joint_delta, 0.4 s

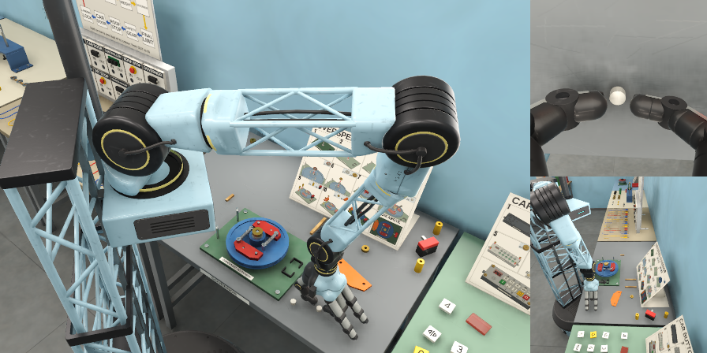R joints 25 76 14 123 36 -23 -6, 451 -60 18, 0 0 -100, 65 -76 0, 20, tips 0 -23 158, 30 122 159, 0 21 160, -30 122 159. Torso joints 812. Base. Camera 132 -741 1151, 17 73 -66, 97 -22 0

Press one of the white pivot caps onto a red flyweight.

R502508501495496496501499t500502500i500503497m500499500r500502498 B500500500
